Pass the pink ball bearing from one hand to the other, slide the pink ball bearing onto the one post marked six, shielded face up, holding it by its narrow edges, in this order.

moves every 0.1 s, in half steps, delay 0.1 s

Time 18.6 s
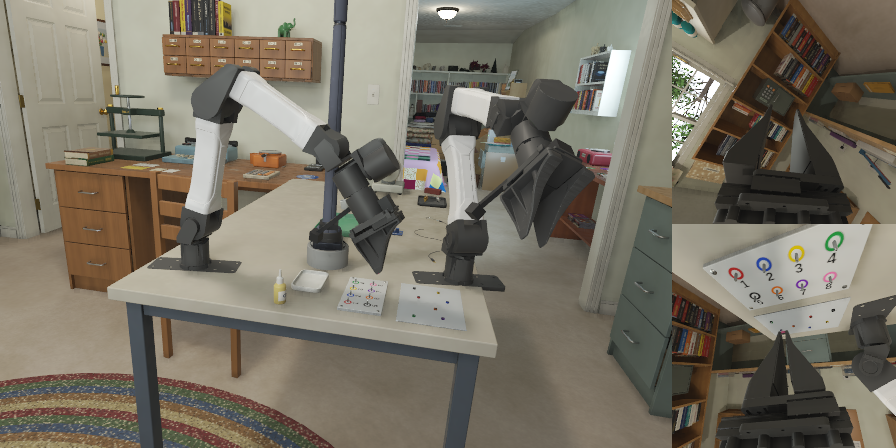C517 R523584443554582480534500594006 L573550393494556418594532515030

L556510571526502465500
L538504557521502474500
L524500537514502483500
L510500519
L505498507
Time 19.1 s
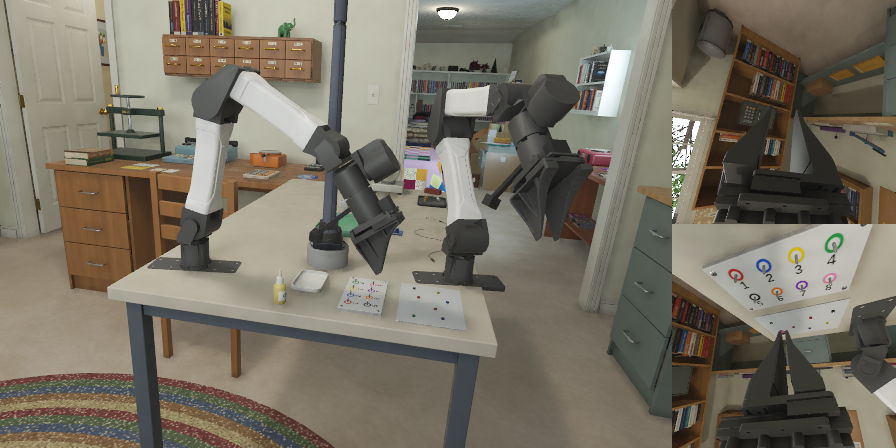C517 R523584443553582481534500594006 L585553408511572431598501518030

hold
hold
R496512502503502503500
R490522500506502502500
R486532501509502502500
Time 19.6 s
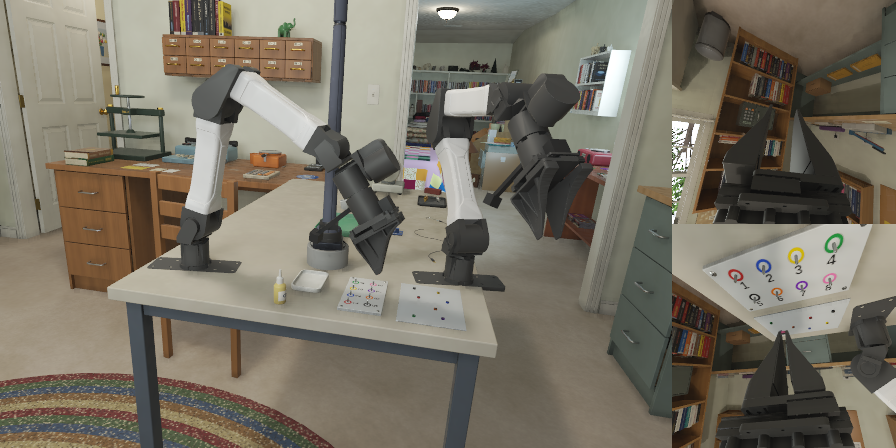C517 R523585443553582481535500594006 L586553409512572432598500518030

R483536499510504503500
R484532500510504503500
R490526500
R493520499504500501500
R496516499
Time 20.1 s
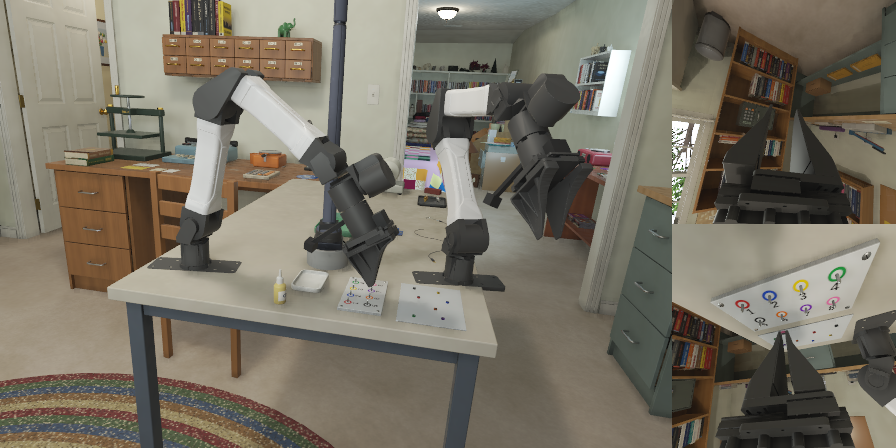C517 R519591443551585485537494593006 L586553409512572432598500518030

R498512499
R500510500
hold
hold
hold
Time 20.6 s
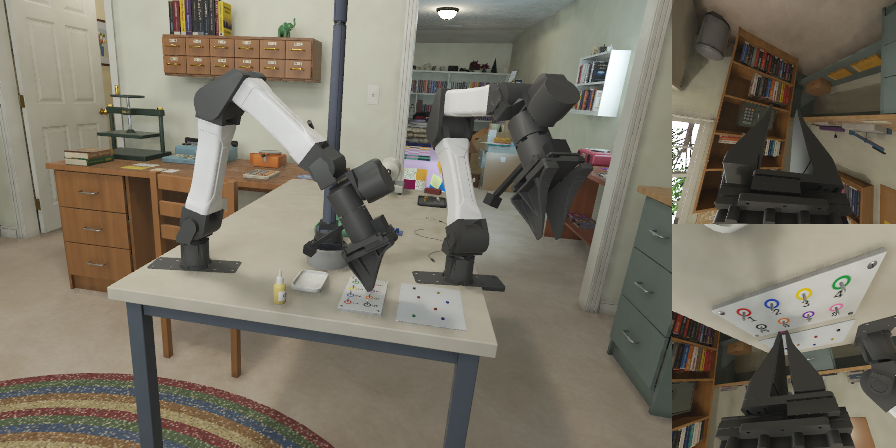C517 R519593443551585486537493593006 L586553409512572432598500518030

R500508503
R501510506
R499510504
R502508504
hold
R500506503
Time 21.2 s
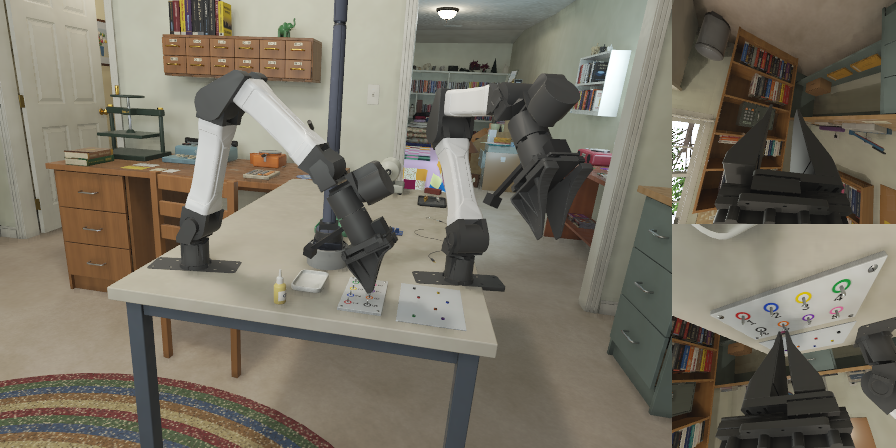C517 R520594444551585486537493593006 L586553409512572432598500518030

hold
hold
R502502501
R504498501
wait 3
R502504501
R502508501
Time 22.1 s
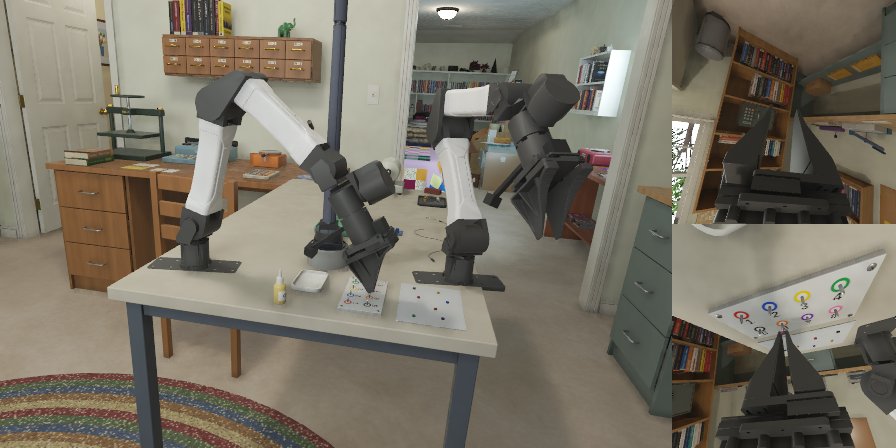C517 R520594444551585486537493593006 L586553409512572432598500518030

R502510501
R499514502
R497516503
R496520505
R493520505
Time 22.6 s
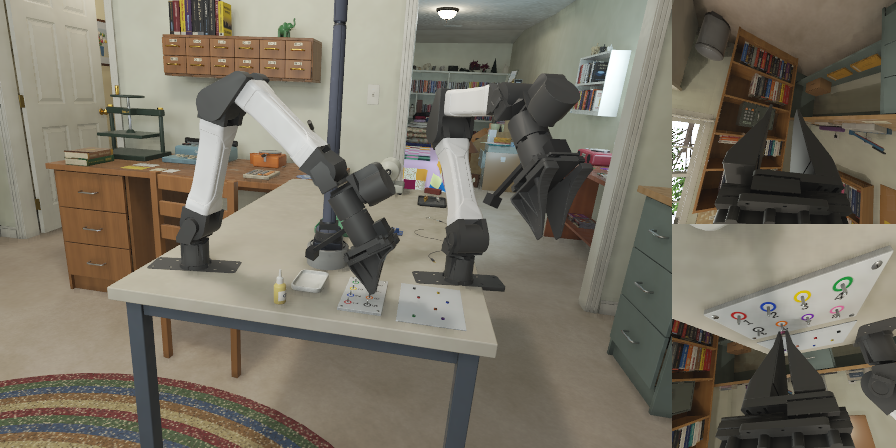C517 R521595444553584486536493593006 L586553409512572432598500518030

R492516504
R492512504
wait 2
R497498500502502501500
R503488500
R504482501
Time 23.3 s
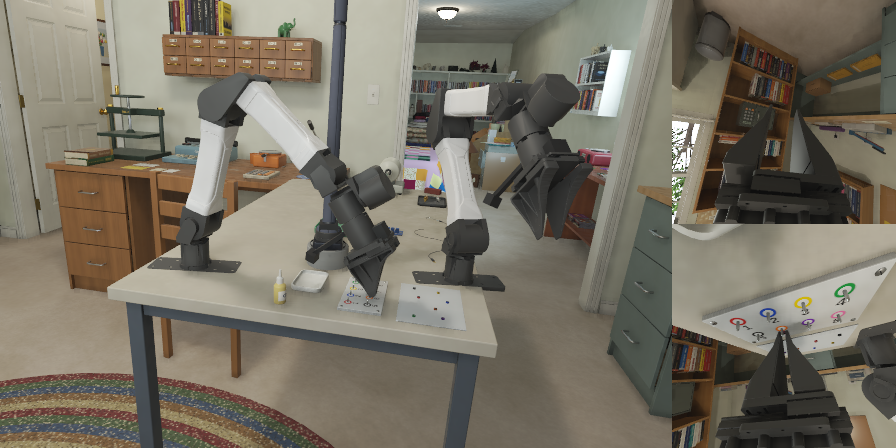C517 R521596443553584486537493593006 L586553409512572432598500518030

R503480497
R502480501
R500480503500498500500
R494482501
R493488502500500500500
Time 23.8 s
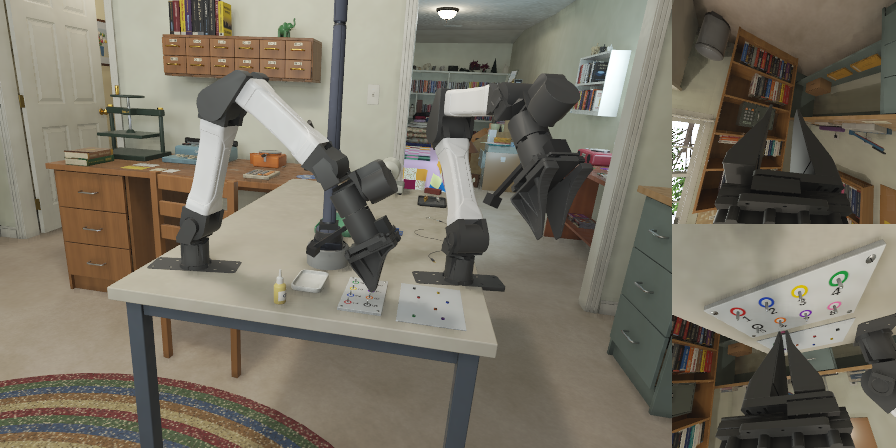C517 R521593444551585486537492593006 L586553409512572432598500518030

R494494501
R497502500
R497510500500498500500
R497512500
R497512500
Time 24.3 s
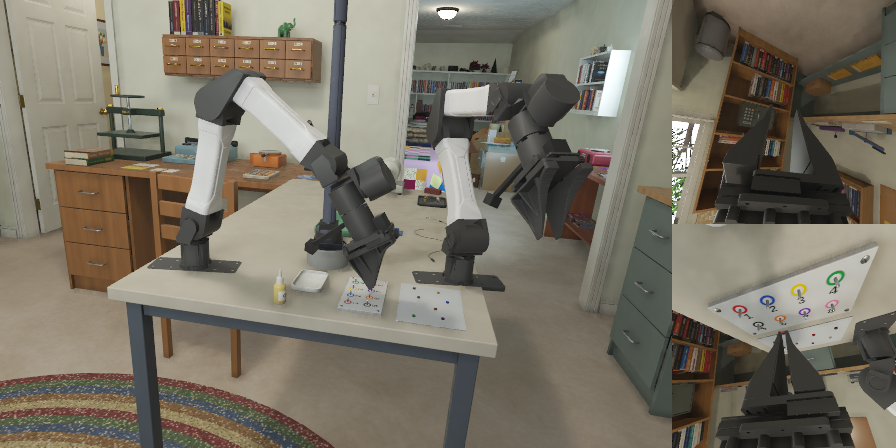C517 R520592444551585487537492593006 L586553409512572432598500518030

R498510499
hold
hold
hold
R498508499
R497510497
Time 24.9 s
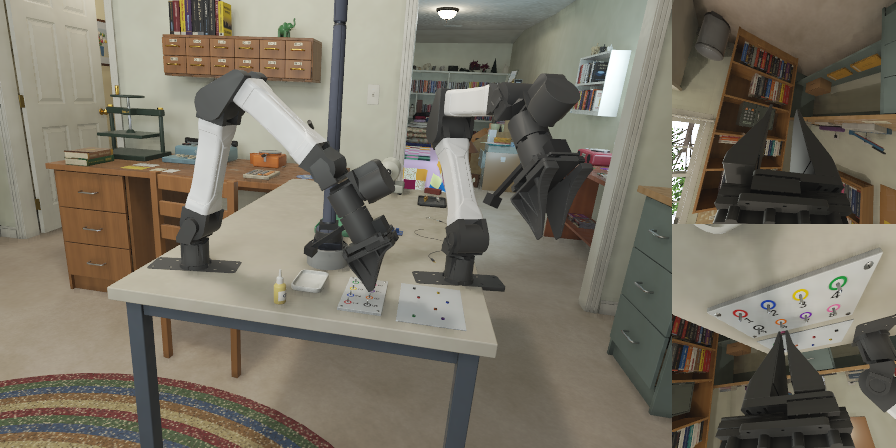C517 R520593444552584486536493593006 L586553409512572432598500518030

R497510497
R497508500
hold
R498506499
hold
hold
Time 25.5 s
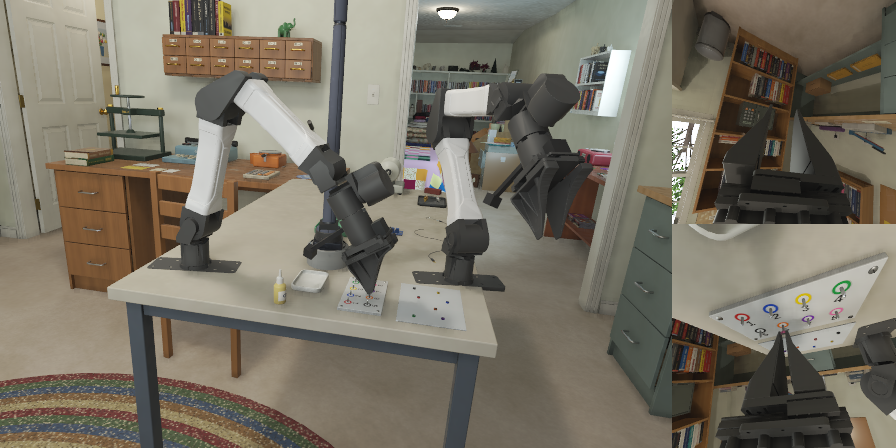C517 R520595443552585486537493593006 L586553409512572432598500518030

R499506502
R500508500
R498510499
R497512503500500503500
R497512500
R497512497
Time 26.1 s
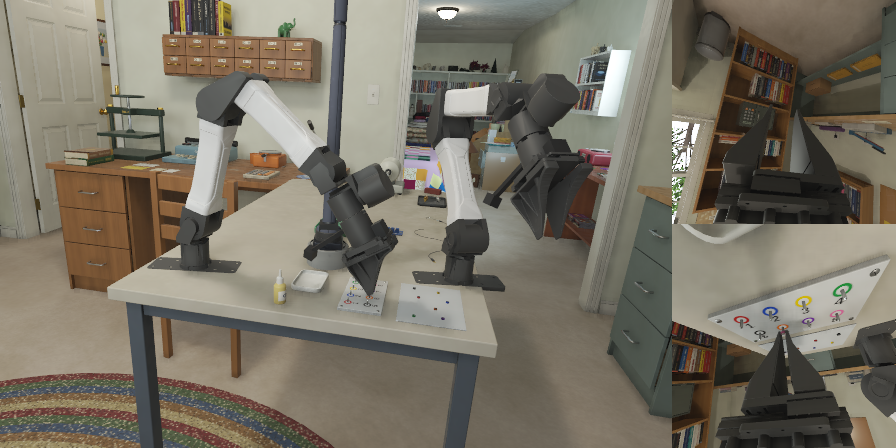C517 R520596444552585486536493593006 L586553409512572432598500518030

R499512502
hold
hold
hold
R497506500500500500512
hold
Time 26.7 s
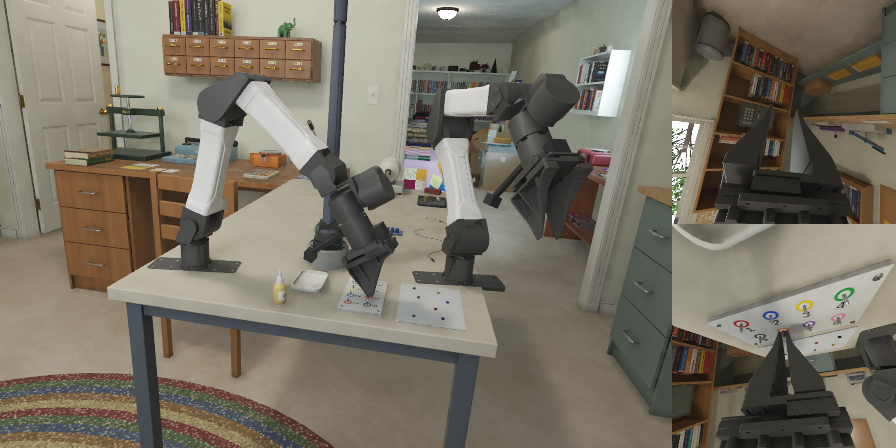C517 R520597444551585487537493593006 L586553409512572432598500518030

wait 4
R496504499
R496496499
R494484501
R493466502
R493444502
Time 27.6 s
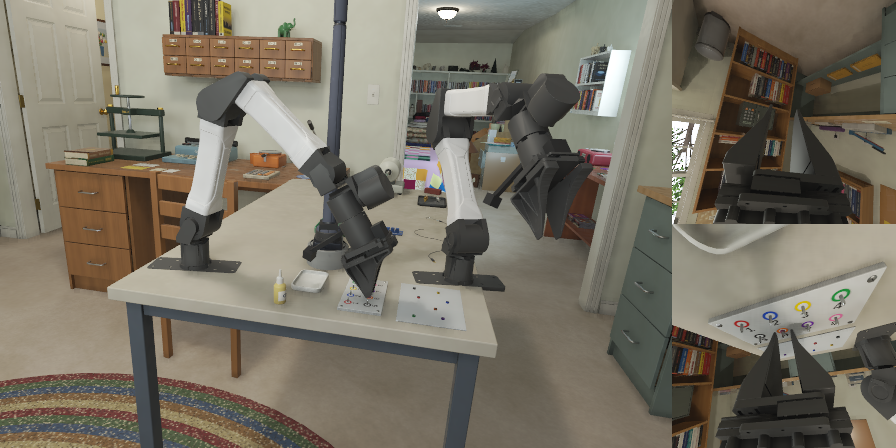C517 R519596444551585487536492593018 L586553409512572432598500518030

R491428498
R486424501
R479428506
R478440508
R482456506
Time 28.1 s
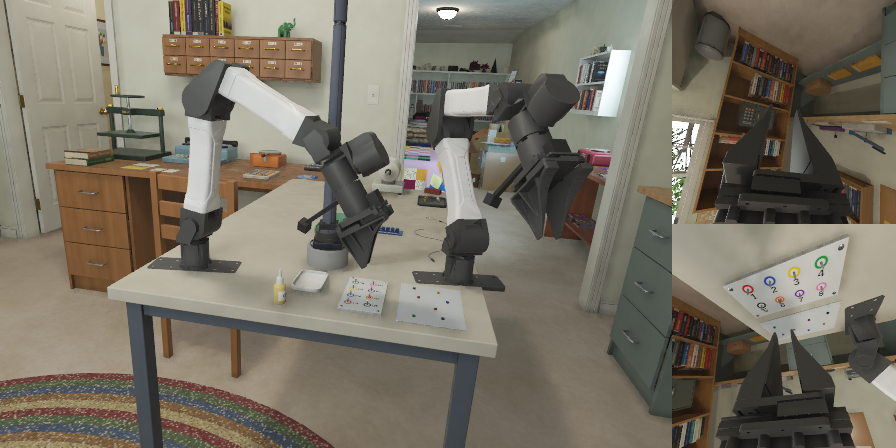C517 R515580445551585487536492593018 L586553409512572432598500518030

R489472501
R494484501
hold
hold
hold
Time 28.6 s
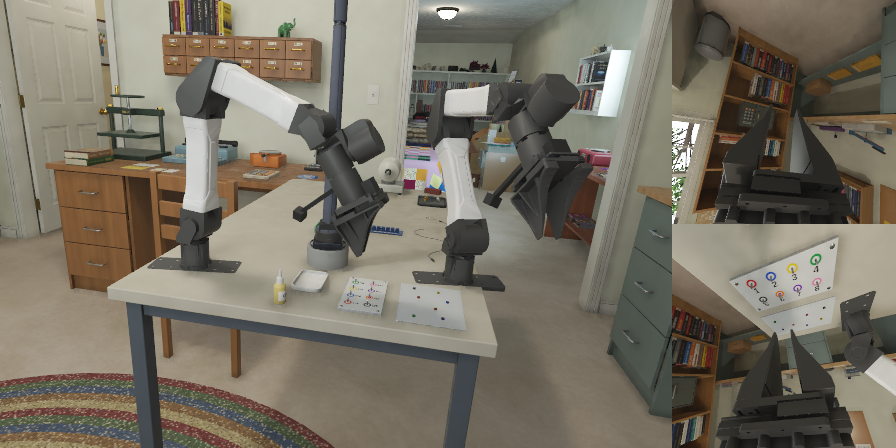C517 R513576446551585487536492593018 L586553409512572432598500518030

hold
hold
hold
hold
hold
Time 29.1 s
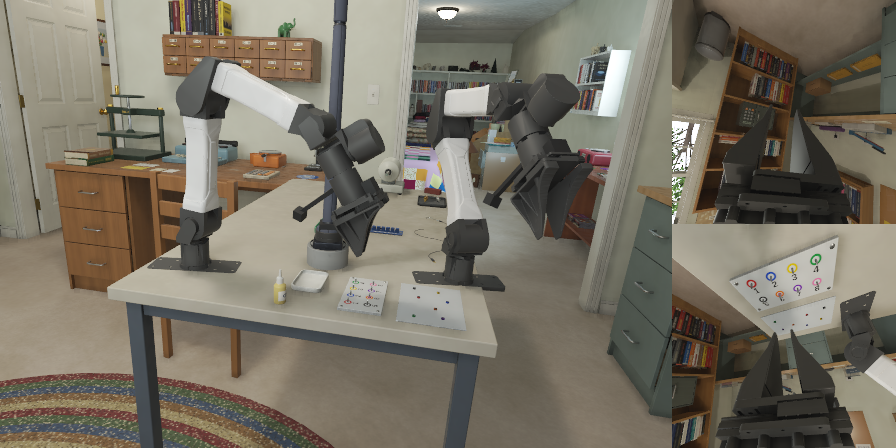C517 R513576446551585487536492593018 L586553409512572432598500518030

done
